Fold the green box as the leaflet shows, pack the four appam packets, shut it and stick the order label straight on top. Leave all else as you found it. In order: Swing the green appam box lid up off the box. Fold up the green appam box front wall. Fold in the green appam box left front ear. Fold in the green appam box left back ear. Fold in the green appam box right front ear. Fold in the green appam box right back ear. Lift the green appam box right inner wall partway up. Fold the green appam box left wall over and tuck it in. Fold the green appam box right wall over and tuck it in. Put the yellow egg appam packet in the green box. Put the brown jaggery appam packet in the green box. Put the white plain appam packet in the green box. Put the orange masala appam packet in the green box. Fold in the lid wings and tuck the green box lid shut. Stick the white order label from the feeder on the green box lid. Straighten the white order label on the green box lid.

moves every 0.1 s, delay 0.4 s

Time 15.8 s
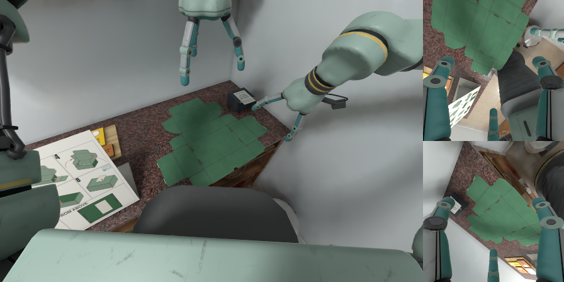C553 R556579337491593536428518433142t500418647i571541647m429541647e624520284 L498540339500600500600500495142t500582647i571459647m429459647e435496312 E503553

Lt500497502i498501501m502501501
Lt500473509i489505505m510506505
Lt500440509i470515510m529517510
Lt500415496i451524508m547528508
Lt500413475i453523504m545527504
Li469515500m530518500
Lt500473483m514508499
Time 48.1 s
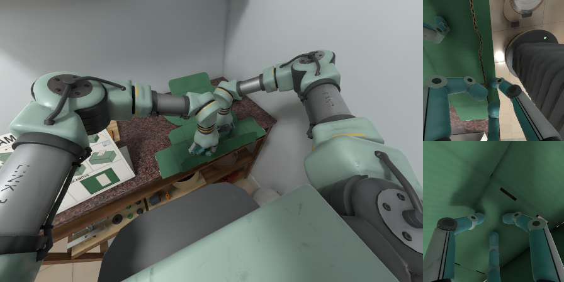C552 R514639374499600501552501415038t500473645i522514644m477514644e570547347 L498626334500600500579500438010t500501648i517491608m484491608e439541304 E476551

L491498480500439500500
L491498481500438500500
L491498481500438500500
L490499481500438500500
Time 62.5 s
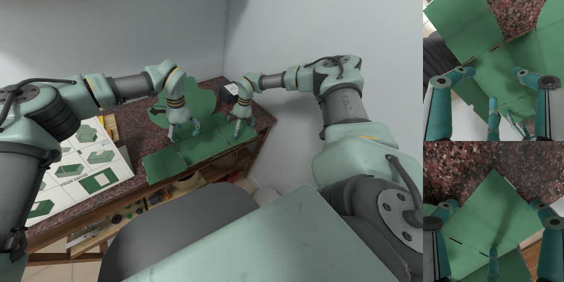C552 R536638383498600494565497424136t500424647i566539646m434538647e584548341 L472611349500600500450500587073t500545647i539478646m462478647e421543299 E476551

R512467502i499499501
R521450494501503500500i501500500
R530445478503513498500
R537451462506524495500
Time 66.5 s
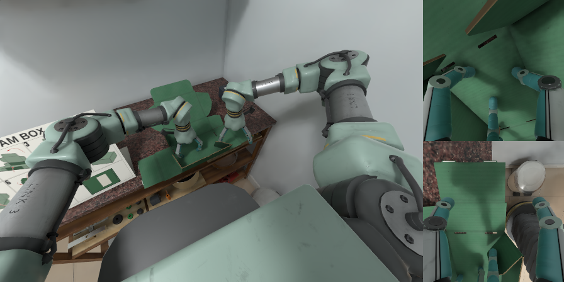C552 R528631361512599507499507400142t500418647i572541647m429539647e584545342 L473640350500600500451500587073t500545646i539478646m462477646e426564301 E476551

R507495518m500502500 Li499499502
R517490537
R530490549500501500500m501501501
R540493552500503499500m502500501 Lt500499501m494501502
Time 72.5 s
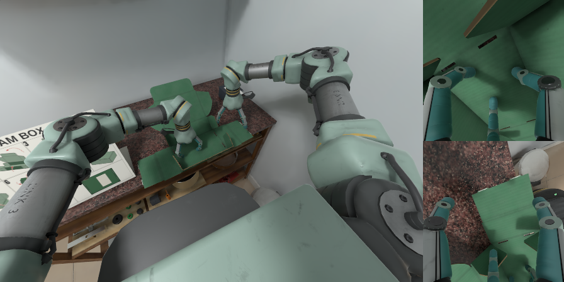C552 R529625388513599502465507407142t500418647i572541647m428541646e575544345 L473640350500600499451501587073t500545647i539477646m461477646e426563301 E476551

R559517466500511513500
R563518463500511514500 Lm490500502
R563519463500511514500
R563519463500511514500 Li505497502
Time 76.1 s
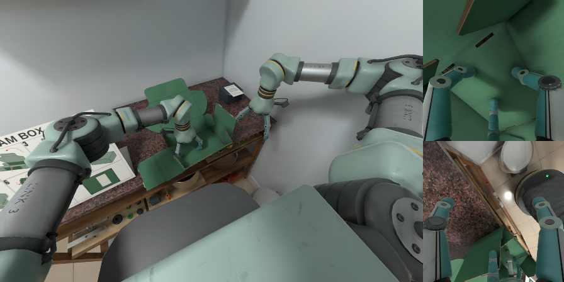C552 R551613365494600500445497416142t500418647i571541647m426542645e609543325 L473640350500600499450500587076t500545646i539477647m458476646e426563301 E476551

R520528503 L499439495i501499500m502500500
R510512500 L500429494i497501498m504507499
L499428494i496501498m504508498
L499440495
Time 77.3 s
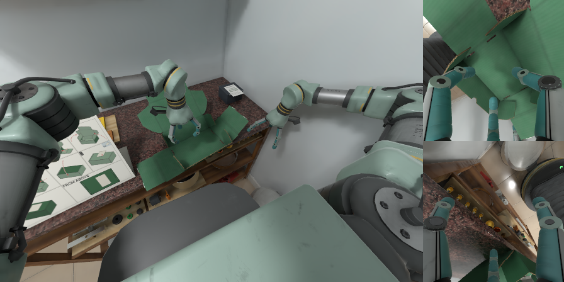C552 R568633368480598503439490421142t500418647i571541647m429541647e621552313 L473610348500600500451500587074t500545646i539478646m461477646e421543299 E476551

R499498498
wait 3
R488484492501491499500t500504500i496498500m504498500 L487502480501506500500t500504500i504498500m496498500
R477471487501482497500t500512500i489494500m510494500 L475506462503513500500t500513500i511494500m489494500
R466460485502475496500t500512500m510494500e488486513 L463510447504518500500t500520500i518490500m482490500
R459457487502473495500t500510500i492495499m509494500e483483520 L459512441505520499500t500525500i522487500m478487500
R456458493502473495500t500506500i491495500m509494500e475479527 L458515440505521500500t500525500i522487500m478487500
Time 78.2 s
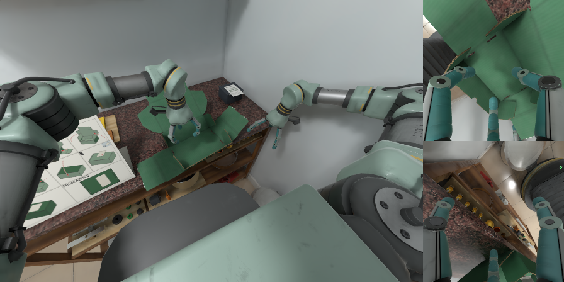C552 R568633368480598503439490421142t500418647i571541647m429541647e621552313 L472610347500600500451500587074t500545646i539477646m461477646e421543299 E476551

R453461499502473496500t500505500i491495500m509494500 L459517441504522500500t500516500
R451466503502474496500t500505500i490495500m509495500 L460519442504522500500
R448470505502475496500t500506500i491495500m510495500 L459521442504522500500t500502500
R444476504502476496500t500507500i491495500m510495500 L459523442504522500500
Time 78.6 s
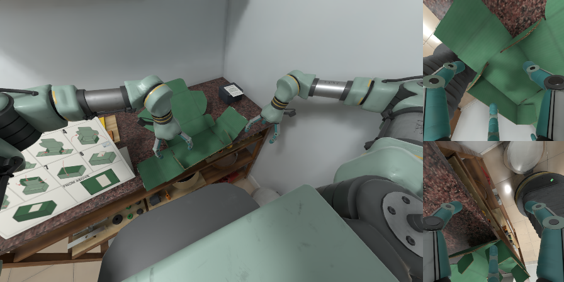C552 R558622364483599501461494408120t500432647i559534647m442534647e619550316 L462614333500600505468495595123t500570647i560466647m440465647e406543293 E476551

R441481502502476496500t500508500i490494500m510494500 L458526443504522500500
R440487499502476496500t500509500i496498500m504498500 L459527444505522500500
R439493496502476497500t500509500i496498500m503498500 L460529445505522500500t500499500
R439498494502476497500t500508500i498498500 L461530445505522500500
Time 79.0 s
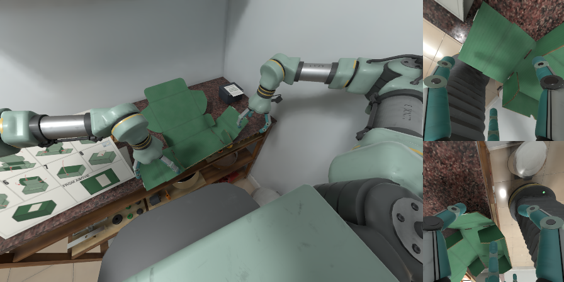C552 R543612365488599499487497401098t500439647i548528647m453527647e609543325 L449620315502600510491490599142t500582647i571459647m429459647e389545281 E476551

R439502493502475497500t500500499i494496499m506496499 L461530446505522500500
R440505493502475497500t500511498i480488495m519489495 L461531446505523500500
R440508494502475496500t500504499i495498499m504497499 L463534448504521500500
R440510496502475496500t500502501i505503501m495503501 L472544459503517500500
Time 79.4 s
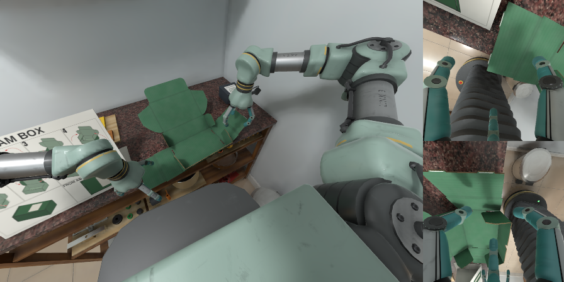C552 R525608366493600498513499401080t500450647i541524647m460524647e594537336 L437629299504599514515485598142t500582647i571459647m429459647e375549265 E476551

R443512498502476497500 L482551472502511500500e493527469
R459522499502482498500 L491542485
R477533500
R492542500
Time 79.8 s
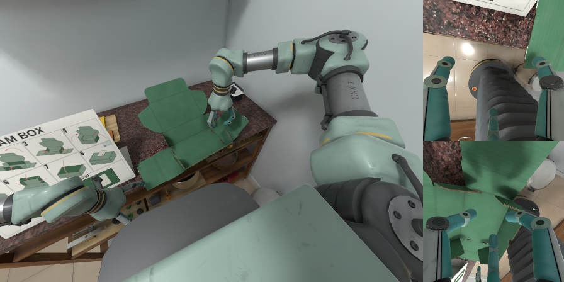C552 R507610364497600499539500408059t500457646i530517645m470517645e577536343 L425639283508598518538480591142t500582647i571459647m429459647e364555243 E476551

R499546499
R501547499
R501545498 L501499499
R501532499
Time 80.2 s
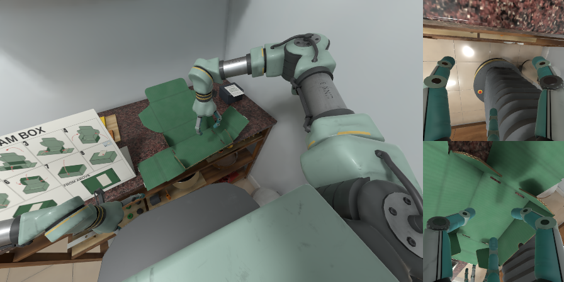C552 R494618364500600500556500417073t500455647i538522647m462522647e561538347 L422652278510598518544479587142t500582647i571459647m429459647e363562235 E476551

R501518499
hold
hold
hold
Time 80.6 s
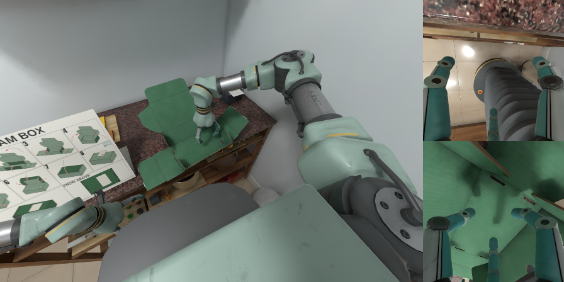C552 R494632364500600500556500417073t500455647i538522647m462522647e558547349 L422652278510598519544479587142t500582647i571459647m429459647e362562235 E476551

hold
hold
hold
R501499500 L501499500
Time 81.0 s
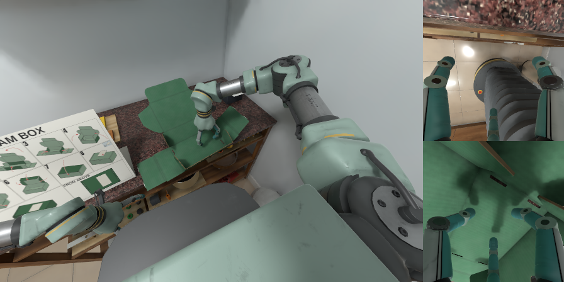C552 R494636364500600500556500417073t500455647i538522647m462522647e558550349 L422652278510598519544479587142t500582647i571459647m429459647e362562235 E476551

R502499500 L501499501
hold
hold
L501499500
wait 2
R501506499 L501499499
R500513500e492506501
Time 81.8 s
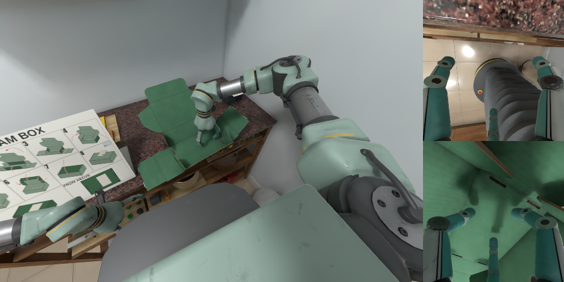C552 R494636365500600500556500417073t500455647i538522647m462522647e558551349 L422652278510598519544479587142t500582647i571459647m429459647e362562235 E476551

R500519500e492511501 Le500499501
R500520500 L504499502
R501515500 L514500514
Rm499500500 L525499527
L525485528
Rt500500499m498500501 L518469522499500501500
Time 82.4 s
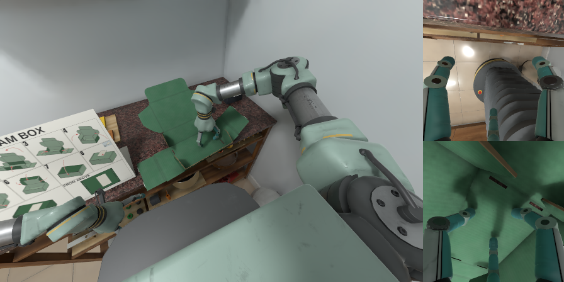C552 R494639365500600500556500417073t500455647i538522647m462522647e557552349 L422652278510598519544479587142t500582647i571459647m429459647e362562236 E476551

L513454516t500504498
Rm497499502 L513448515499500501500t500511496e506463521
Rm496499502 L517449512496497502500t500508497e509463527
Ri498499502 L521450512495493503500
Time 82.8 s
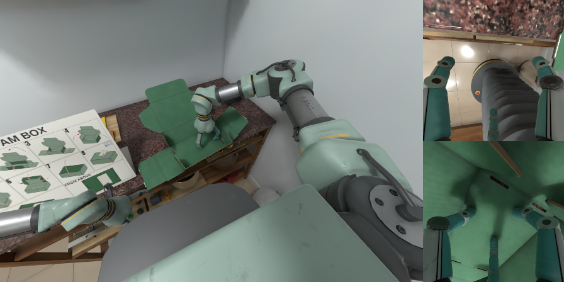C551 R493640366500600501556501417074t500455647i539523646m462523646e556553350 L427652284509598518543480588142t500578648i571459647m429459647e365564245 E476551

Ri497499502m495499503 L525452513494490503500
Rt500500501 L528454515493488503500t500502499
Rm495499503 L530457517493487503500t500501499
Rm494499503 L533460520493487502500
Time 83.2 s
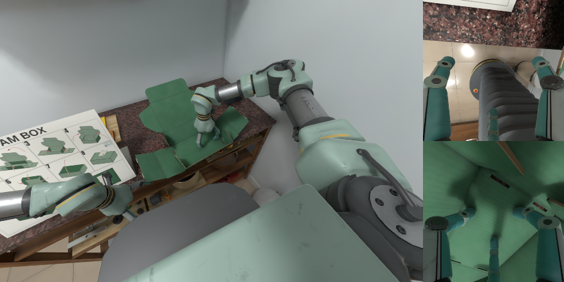C552 R493640366500600500556500417074t500455646i540523646m463523645e556553350 L430638289509598518543480588142t500582647i571459647m429459647e367555251 E476551

Ri497499502m494499502 L534464523493487502500t500500499
Rm493499502 L536467526494487501500t500499500
L537472528495486501500
L539477530497486500500t500500501
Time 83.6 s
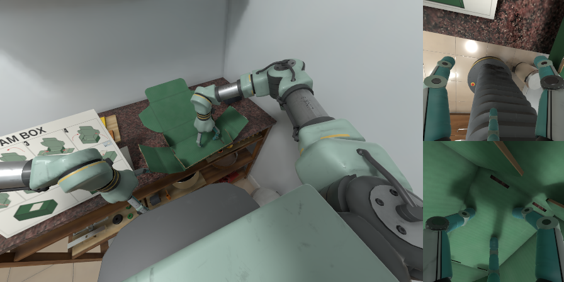C552 R493640366500600500556500417074t500455647i540523646m463523646e556553350 L438624293504599512532488594142t500584646i571459647m429459647e373545263 E476551

Rm493499502 L541483531498486500500
L540488529499487500500
Rt500500499 L531492521
Ri498499501m492499502 L515497510t500501500
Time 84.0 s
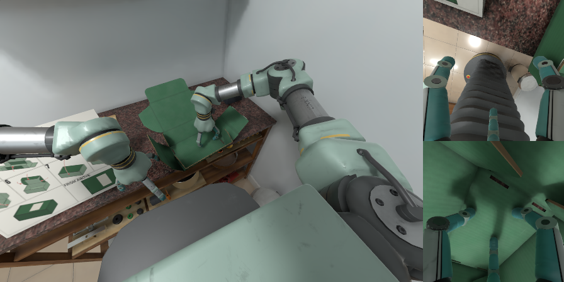C552 R493640366500600500556500417074t500455647i539523647m462522647e555553350 L448613300501600505518494598142t500583646i571459647m429459647e383539276 E476551

L490502492500504500500
L467509476501511500500
Rm492500501 L452517464502516499500t500500499e455504460
Rt500500501 L447525460504518499500
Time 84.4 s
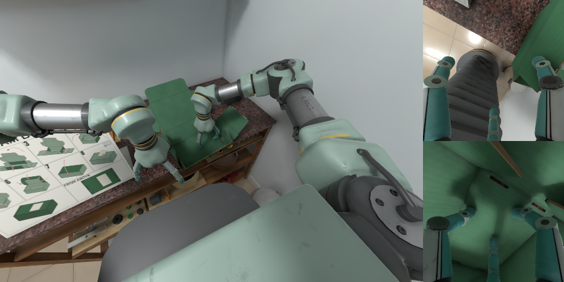C552 R493640366500600500556499417073t500455647i539522647m462522647e555553350 L460609309500600503504497600142t500582647i571459647m429459647e395537286 E476551

Ri499499501 L448534461506519498500
R501509497 L452541464507519498500
R502491497i499499501 L455548469508519497500
R503470497 L460550474508517497500
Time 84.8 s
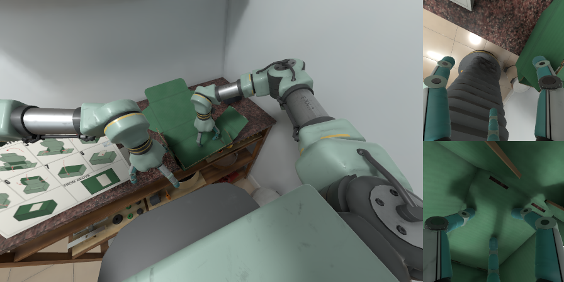C552 R493640366500600499556499417073t500455646i538522647m461522647e555553349 L454611305500600504512496599142t500583647i571459647m429459647e389538281 E476551

R503449497i500500501 L472538481506512498500
R503432497i501501500m502501500 L485521487504507499500
R504428496i501501499m506501499 L495507493
R504432497m506500499
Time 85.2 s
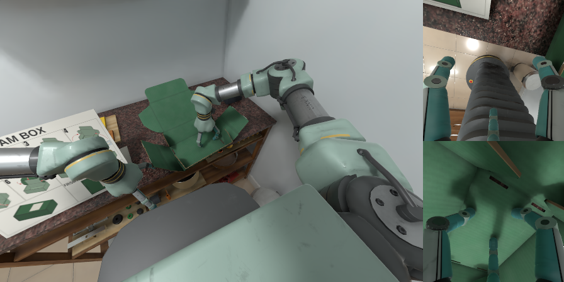C552 R494640366501600500556499417073t500455647i538522647m461521647e556553349 L439623294504599511531488594142t500582646i571459647m429459647e374544264 E476551

R503451498
R502472498
Rm501500500
hold
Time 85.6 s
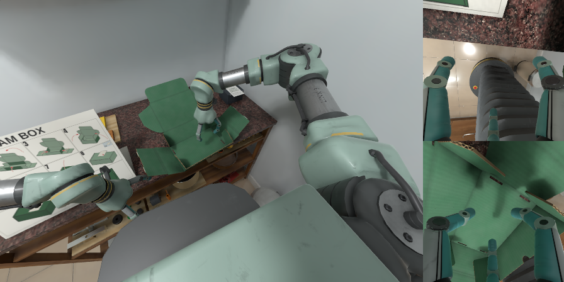C552 R495623364500600501556501417076t500455647i538522647m457523647e561542348 L432632289508598516541483590142t500582646i571459647m429459647e368551252 E476551

hold
R501498499
R501498500500502499500t500505500i496498500m504498500 L501499499t500494501i497502500m504502500
R502498506499513497500t500512500i490494500m511494500 L501499501t500487501i490506500m510506500
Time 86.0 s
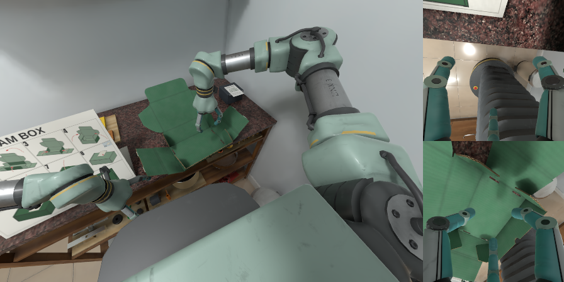C552 R495611364500600500556500417074t500455647i539522647m460522647e562535347 L432633289507598516541483589142t500582646i571459647m429459647e367551252 E476551

R503497512499526495500t500513500i490494500 L502500502t500488501m510506500
R504497517499536494500t500513500i489494500m511494500 L502500504t500491499i491505499m509505499
R504497520499541493500t500505498i494497498m506497498 L502500504t500494499i491505499m509505499
R505496521499543492500t500515495i481489493m519489493 L502499504501501500500t500495500i491505500m510506500
